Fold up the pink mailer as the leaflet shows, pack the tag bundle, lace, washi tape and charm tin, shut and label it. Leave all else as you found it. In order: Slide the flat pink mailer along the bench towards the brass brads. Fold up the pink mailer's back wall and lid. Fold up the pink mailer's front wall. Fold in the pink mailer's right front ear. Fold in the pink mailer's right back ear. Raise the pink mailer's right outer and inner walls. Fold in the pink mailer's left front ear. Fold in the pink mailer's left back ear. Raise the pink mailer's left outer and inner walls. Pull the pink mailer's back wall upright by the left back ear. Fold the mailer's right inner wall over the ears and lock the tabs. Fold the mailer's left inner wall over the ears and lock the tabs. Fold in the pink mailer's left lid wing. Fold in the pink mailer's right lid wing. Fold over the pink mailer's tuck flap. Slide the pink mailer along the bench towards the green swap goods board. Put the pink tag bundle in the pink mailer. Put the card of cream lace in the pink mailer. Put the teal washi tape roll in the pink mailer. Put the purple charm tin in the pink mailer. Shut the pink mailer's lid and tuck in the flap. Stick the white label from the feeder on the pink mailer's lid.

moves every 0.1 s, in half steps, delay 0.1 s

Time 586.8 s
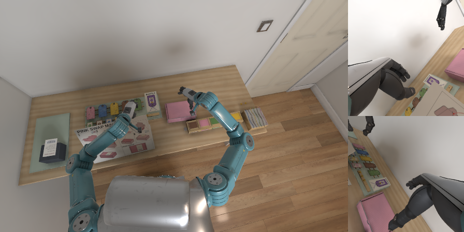C566 R518708369490598514445483582096t515488623i521606624m504606625e588697303 L445706353504594535490535407028t515474624i521431626m504431625e388702278

B508566459
B507563461
B507559463
B506554466
B505548470
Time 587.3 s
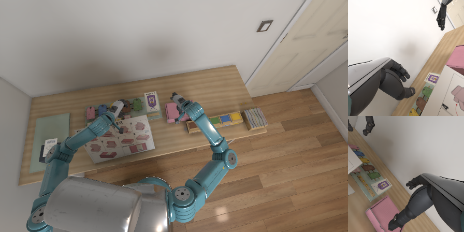C566 R505708359493598516458483589096t515488623i521606624m504606625e563697283 L430706354509594534476535409028t515474624i521431626m504431625e362702289

B504542474
B504536478
B503529482
B502521487
B501513492
